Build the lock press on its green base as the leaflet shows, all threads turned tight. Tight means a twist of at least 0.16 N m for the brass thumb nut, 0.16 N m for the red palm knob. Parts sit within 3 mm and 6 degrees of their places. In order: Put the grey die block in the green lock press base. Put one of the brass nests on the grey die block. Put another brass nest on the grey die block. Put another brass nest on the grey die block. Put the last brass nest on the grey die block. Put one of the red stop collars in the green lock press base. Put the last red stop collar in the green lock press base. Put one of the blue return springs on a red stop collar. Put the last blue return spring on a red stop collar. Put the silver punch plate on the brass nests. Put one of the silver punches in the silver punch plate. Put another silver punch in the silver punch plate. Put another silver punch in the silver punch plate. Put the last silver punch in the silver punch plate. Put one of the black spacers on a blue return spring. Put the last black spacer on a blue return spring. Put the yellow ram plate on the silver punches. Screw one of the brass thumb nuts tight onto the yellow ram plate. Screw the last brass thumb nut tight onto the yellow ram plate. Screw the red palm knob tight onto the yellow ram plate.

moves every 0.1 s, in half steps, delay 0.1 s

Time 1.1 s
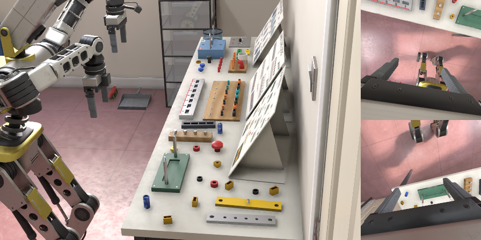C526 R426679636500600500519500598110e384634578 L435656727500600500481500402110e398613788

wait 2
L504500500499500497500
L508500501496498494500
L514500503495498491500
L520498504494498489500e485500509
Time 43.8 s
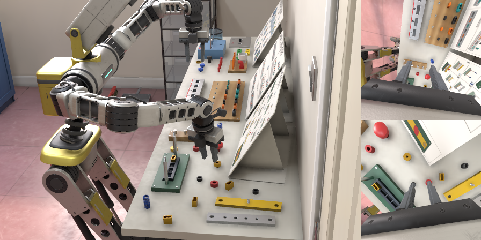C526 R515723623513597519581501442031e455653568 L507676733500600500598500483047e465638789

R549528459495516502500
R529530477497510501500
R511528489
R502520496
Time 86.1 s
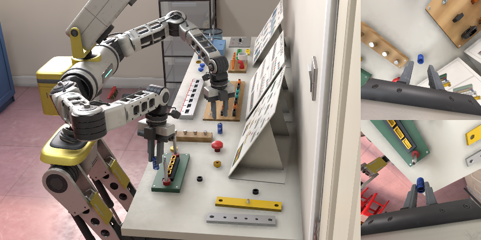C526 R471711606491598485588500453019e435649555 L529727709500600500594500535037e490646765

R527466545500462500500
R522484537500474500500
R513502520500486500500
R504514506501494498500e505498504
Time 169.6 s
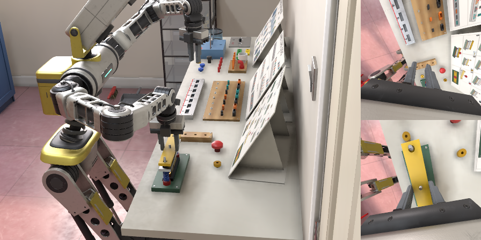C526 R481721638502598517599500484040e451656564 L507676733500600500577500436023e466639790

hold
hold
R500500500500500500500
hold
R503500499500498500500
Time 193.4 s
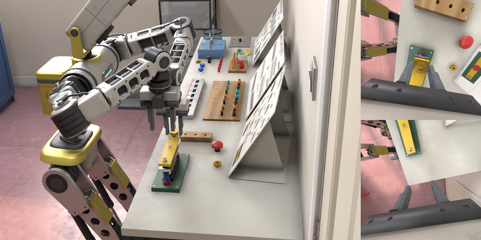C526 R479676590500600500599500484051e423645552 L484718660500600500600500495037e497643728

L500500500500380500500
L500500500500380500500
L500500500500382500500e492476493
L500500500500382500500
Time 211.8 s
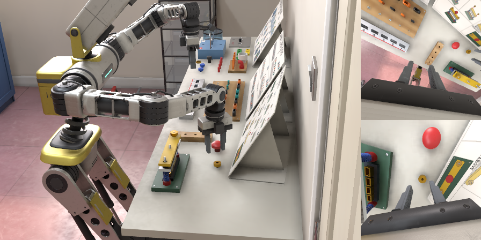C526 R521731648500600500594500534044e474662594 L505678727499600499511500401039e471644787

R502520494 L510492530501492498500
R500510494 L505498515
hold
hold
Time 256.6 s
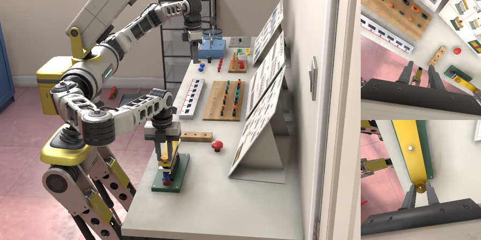C526 R477718617500600500599500484026e439655556 L506676733500600500517500401039e468644790

hold
hold
R500500500500500500517
hold
R501500503
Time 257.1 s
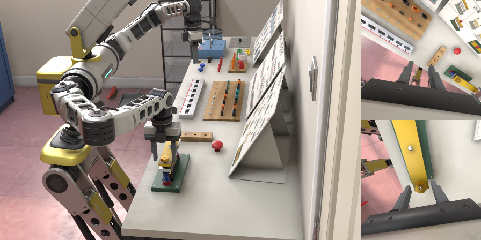C526 R477718617500600500599500483054e439655556 L506676733500600500517500401039e468644790

R503502519
R505504536
R508510544
R509516542
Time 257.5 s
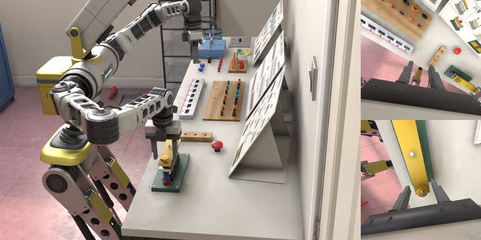C526 R478719621500600500599500483054e443655558 L506676733500600500517500401039e468644790

R505514526
R501508509
R500504500500500500500
hold
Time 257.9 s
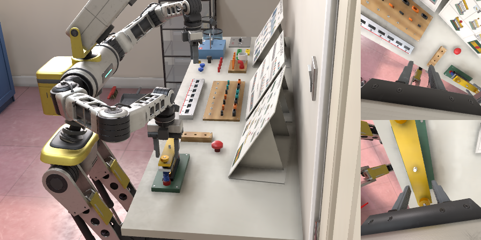C526 R479721627500600500599500483054e448656562 L506676733500600500517500401039e468644790

hold
R500500500500500500460
R500500500500500500460
R500500500500500500460
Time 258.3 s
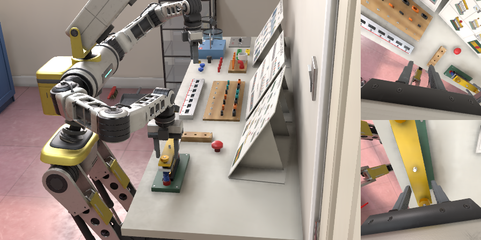C526 R479722627500600500599500483040e449656562 L506676733500600500517500401039e468644790

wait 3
R504500500
R507498499
hold
hold
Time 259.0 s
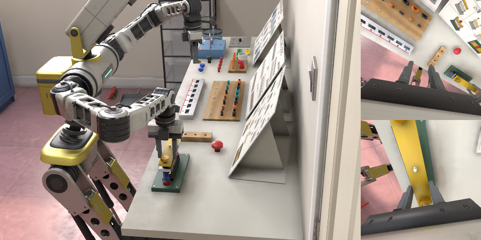C526 R479722627499600500599501483040e449657562 L506676733500600500517500401039e468644790

R503498503
R501498507
hold
R500498506
hold
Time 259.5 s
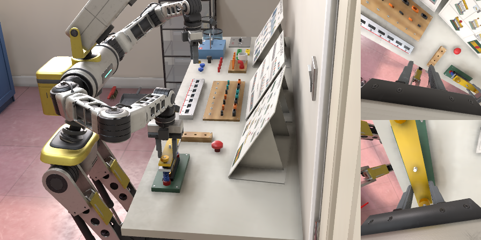C526 R479722627500600500599500483040e449657562 L506676733500600500517500401039e468644790

hold
R497500503
R493500501
R492498499
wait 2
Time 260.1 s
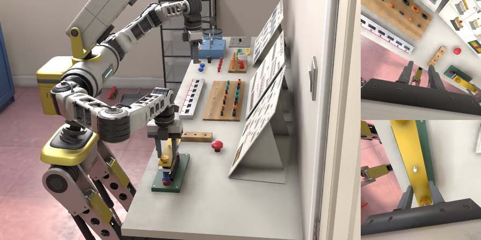C526 R479722627500600500599500483040e448657562 L507676733500600500517500401039e468644790

R497500497
R499500493
R499498493
hold
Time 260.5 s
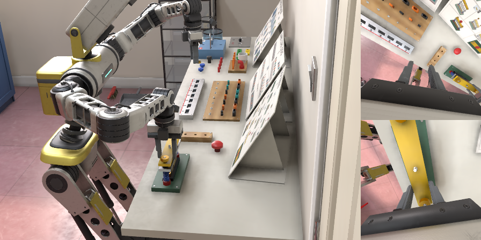C526 R479722626500600500599500483040e448657562 L506676733500600500517500401039e468644790

R499500493
hold
hold
R500500496
R500500500
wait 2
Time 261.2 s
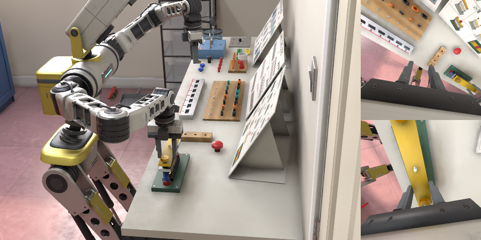C526 R479722626500600500599500483040e448657562 L506676733500600500517500401039e468644790

hold
R500500496
R500500494e495492496
R500500496
R500500500
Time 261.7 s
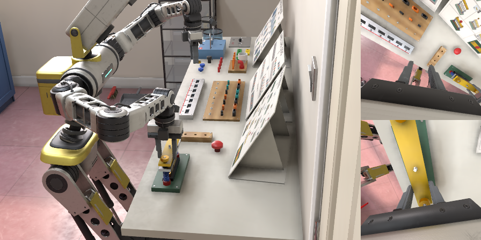C526 R479722626500600500599500483040e448656562 L506676733500600500517500401039e468644790

hold
R502500501
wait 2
R499500497
R498500495
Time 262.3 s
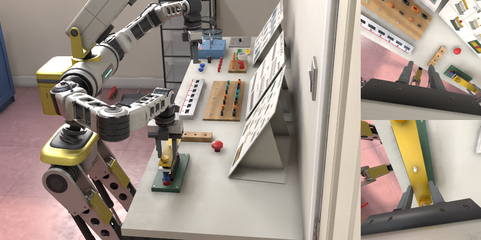C526 R479722626500600500599500483040e448656562 L506676733500600500517500401039e468644790

R499500497
R500500500
R499500502
hold
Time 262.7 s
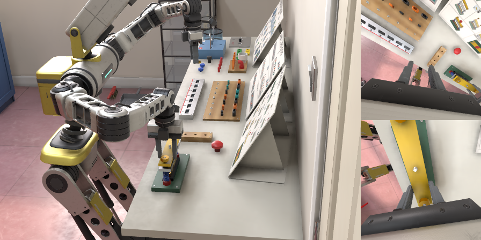C526 R479722626500600500599500483040e448656562 L506676733500600500517500401039e468644790

hold
hold
R500500500500500500514
R499498497
R497486481
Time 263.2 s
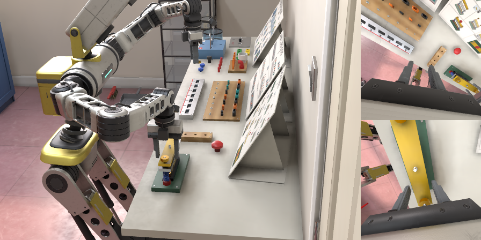C526 R479722627500600500599500483054e448656562 L506676733500600500517500401039e468644790

R495476464
R492482456
R493494458
R495500474
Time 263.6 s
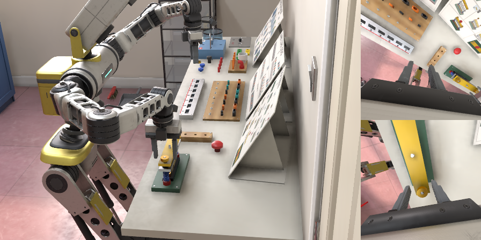C526 R478718619500600500599500483054e442655558 L506676733500600500517500401039e468644790

hold
hold
R500500500498500499483
hold
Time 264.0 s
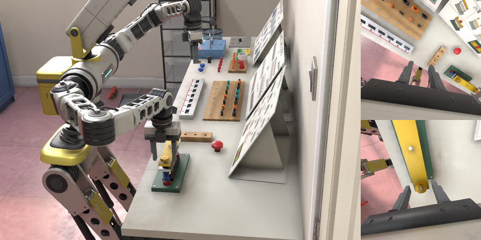C526 R477718617500600500599500483054e439655556 L506676733500600500517500401039e468644790

hold
hold
R500500500500500500463
hold
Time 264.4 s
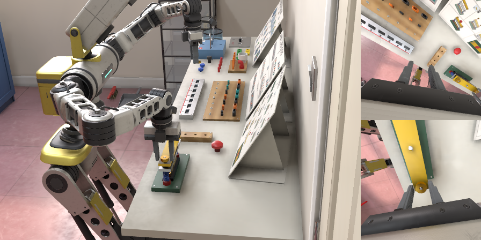C526 R477718617500600500599500483037e439655556 L506676733500600500517500401039e468644790

R500500500
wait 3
R500500500500522500500
R500500500500546500500
R500500500500558500500
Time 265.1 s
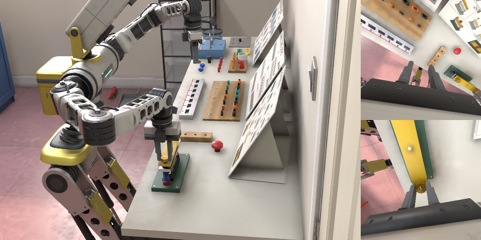C526 R477718617500600500598500478026e439655556 L506676733500600500517500401039e468644790

R500500500500556500500e500494500
R500500500500486500500
R500500500500462500500
hold
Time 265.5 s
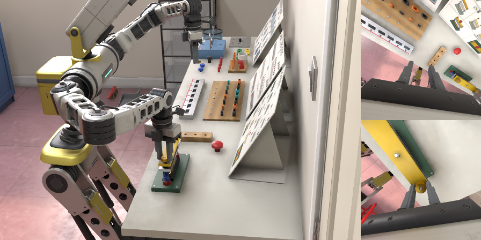C526 R477718617500600500590500457028e439655556 L506676733500600500517500401039e468644790

hold
hold
R500500500500524500500
R500500500500550500500
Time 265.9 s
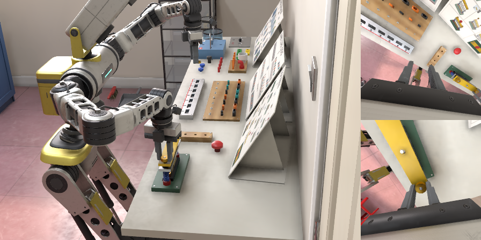C526 R477718617500600500593500463027e439655556 L506676733500600500517500401039e468644790

R500500500500562500500
R500500500500562500500
R500500500500562500500
R500500500500562500500
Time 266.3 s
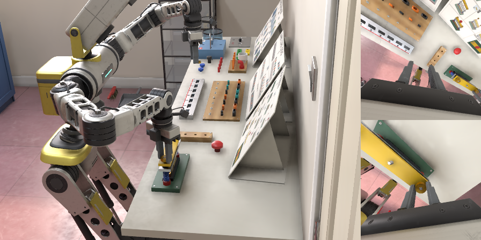C526 R478718617500600500567500426027e439656556 L506676733500600500517500401039e468644790

R498500499500560500500
R498500499500560500513
R499500502500556500500
R499500502500550500500e503494503
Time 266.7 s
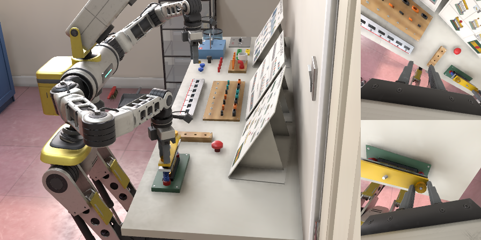C526 R477718617500600500535500406032e439656556 L506676733500600500517500401039e468644790

R500500500500544500500
R500500500500538500500
R500500500500522500500
hold
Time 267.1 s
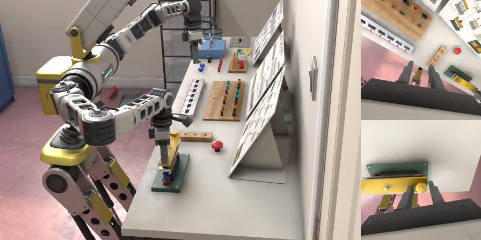C526 R477718617500600500501500400039e439655556 L506676733500600500517500401039e468644790

hold
R500488500 L500504496500492500500
R500474500 L502510490500480500500
R500466500 L504518480500466500500
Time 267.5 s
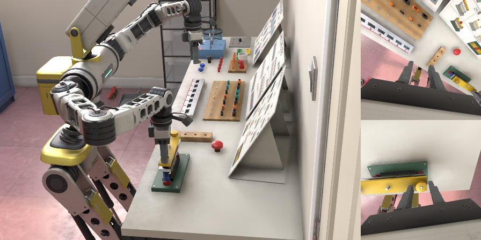C526 R477716617500600500499500400039e439655556 L506677732500600500521500402039e468644790

R501460498 L508524471500452500500
R500440489 L510528465500440500500
R501418481 L510528465500436500500
R503404465 L510528465500434500500e518490482
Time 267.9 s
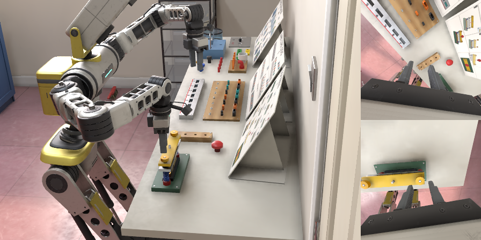C526 R477705615500600500499500400039e438652556 L508682726500600500556500417039e471644787

R503402450500500500500 L511526468498432499500
R504410432 L511524468498432499500
R506420422 L508526469500432500521
R507434425 L510524470500432500500
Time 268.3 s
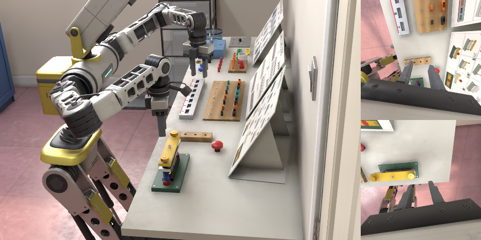C526 R478687605500600500499500400039e430646554 L510687720500600500586500449039e476642782

R505450435e473490493 L509524471498434499500e515492478
R503476456 L509524471498434499500
R502496475 L508522471500432500500
R503504488 L508524471500432500500
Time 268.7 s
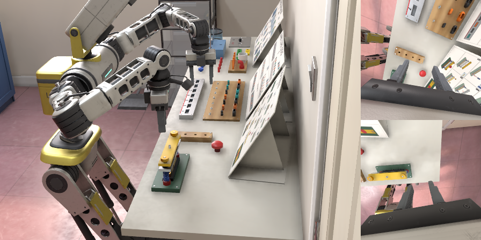C526 R479676591500600500499500400039e424645552 L512693712500600500600500504060e480641778

L509522473500432500500
L509522473500434500500
L509522473500434500500e514494476
L509522473498432499500e512490475
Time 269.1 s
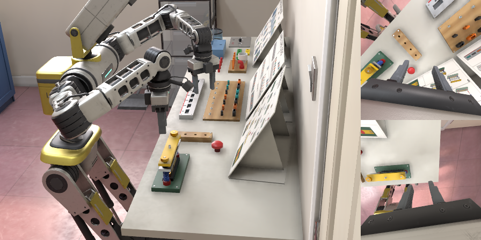C526 R480676590500600500499500400039e424645552 L514698706500600500585500552060e484641772

L507522473498432499500e514496476
L507522473500434500500e515498474
L509522471500434500500
L509522471500432500500
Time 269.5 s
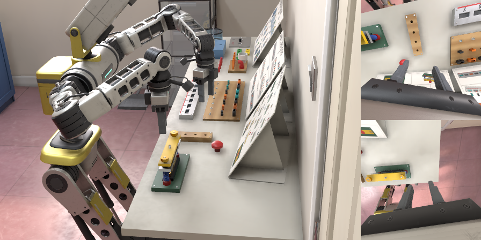C526 R480676590500600500499500400039e424645552 L516702701500600500554500584060e487640767

L509522473500432500500
L509522473500432500500
L508522471498434499500
L508524471500434500500
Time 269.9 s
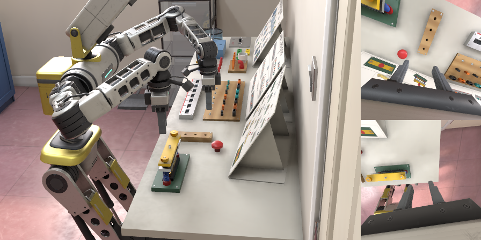C526 R480676590500600500499500400039e424645552 L518707695500600500506500600060e490640760

L509524471500432500500
L509524471500432500500e512498466
L510524470500434500500e511496463
L508524469500434500500
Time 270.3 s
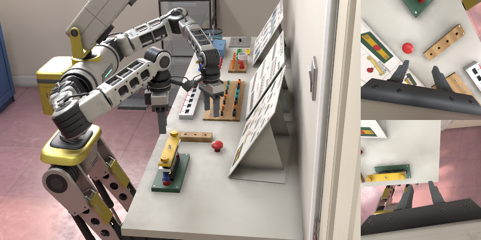C526 R480676590500600500499500400039e424645552 L520713688499600500451500587060e493641753

L509528467500432500500
L511530468501432498500
L509530467501434498500
L508530471498440499500
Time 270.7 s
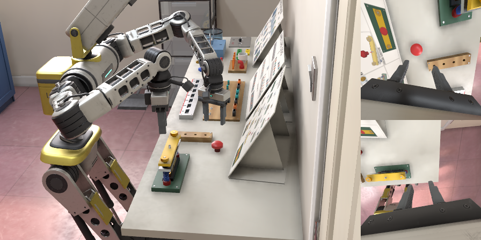C526 R480676590500600500499500400039e424645552 L522719681500600500415500552060e496642745

L507530477498448499500
L506526485500460500500
L502522490500474500500
L501520492500488500500
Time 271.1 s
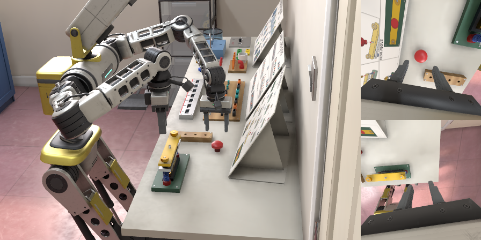C526 R480676590500600500499500400039e424645552 L524725676500600500402500519060e497644739

L500518494
L500510496
hold
L500500500
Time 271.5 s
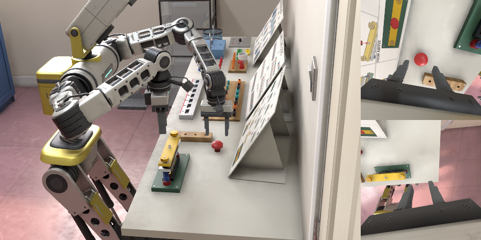C526 R480676590500600500499500400039e424645552 L524728675500600500401500516060e498646737

hold
L500504500
L500516500
L498532499
L499538497
L501538498
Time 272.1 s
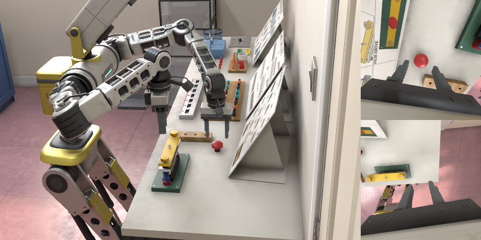C526 R480676590500600500499500400039e424645552 L524732675500600500401500516060e498648736

L500534500
L500532500
L500522500
hold
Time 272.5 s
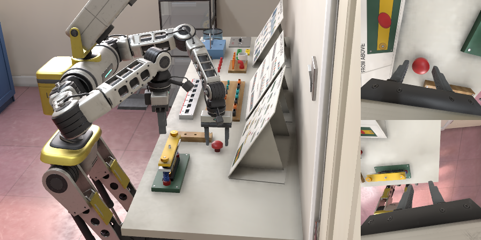C526 R480676590500600500499500400039e424645552 L524740675500600500401500516060e499653734

L500502500
L500500500498500499460
L500500500500500500460
L500500500500500500460
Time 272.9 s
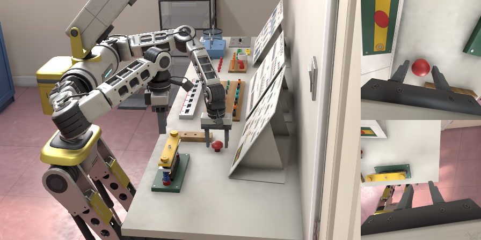C526 R480676590500600500499500400039e424645552 L523741675500600500401500517058e499653734

L500500500500500500490
L500500500500500500490
L500500500500500500490
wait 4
L500488500
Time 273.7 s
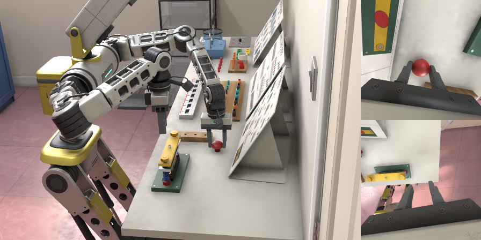C526 R480676590500600500499500400039e424645552 L524741675500600500401500517043e499653734

L498474499
L492460493500504500500
L483450484500508500500
L462436467500516500500
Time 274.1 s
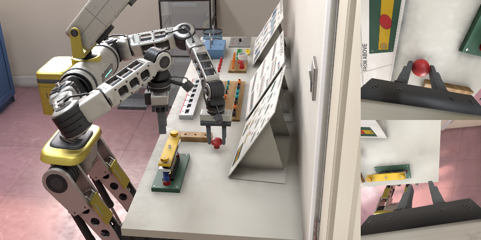C526 R480676590500600500499500400039e424645552 L523736674500600500402500518043e499651735

L439430449500524500500
R498500499 L424432437500528500500e489452459
L420440431502530501500
L416444429502530501500
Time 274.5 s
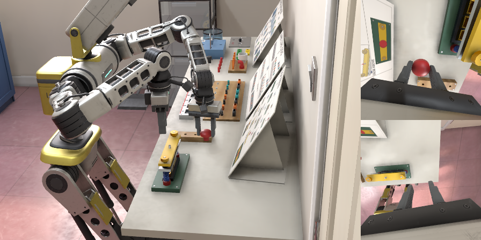C526 R480676590500600500499500400039e424645552 L511722664501600499406501533043e497641730

L415448429499530502500
L416448429499528502500
L419452433500526500500
L431466442500520500500
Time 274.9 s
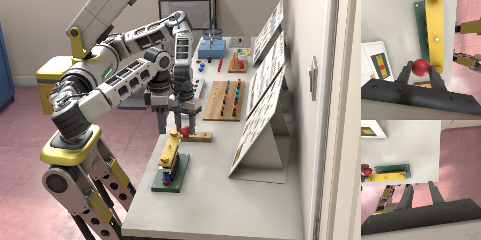C526 R479676590500600500499500400039e424645552 L493710648500600500415500553043e493635718

L447484455500514500500
L471504475499508502500
L489516489
L499520497
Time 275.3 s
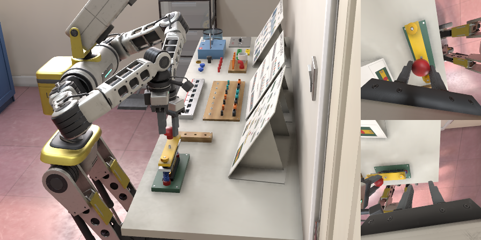C526 R479676590500600500499500400039e424645552 L481706639500600501422500563043e490633708

L500518500
hold
hold
hold
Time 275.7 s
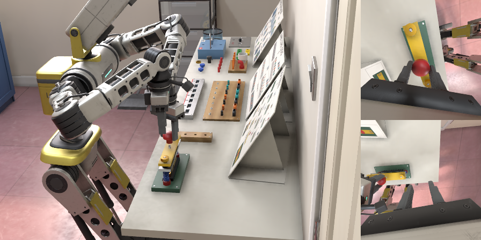C526 R479676590500600500499500400039e424645552 L481709638500600500422500563043e490635707

L500508500
L500514500
L498516499
L498512499
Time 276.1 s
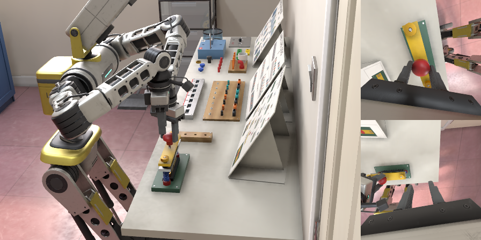C526 R479676590500600500499500400039e424645552 L481711638500600500422500563043e490635707

L500510500
L500508500
L500506500
L500506500
